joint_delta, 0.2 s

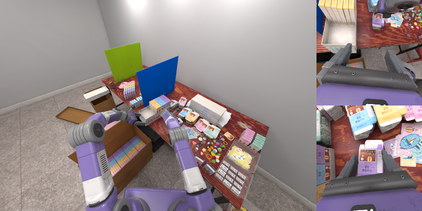R joints -19 81 -26 47 140 -47 88, 699 -151 81, 41 -48 -78, -76 -65 0, 67. L joints 8 41 -7 87 48 45 69, 591 154 204, 36 -65 -67, -87 -49 0, 94. Torso joints 201. Camera 52 2 894, 72 2 -70, 3 -100 0

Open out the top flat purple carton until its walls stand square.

R505508500503489520507463 L499499500500499501501500 T499
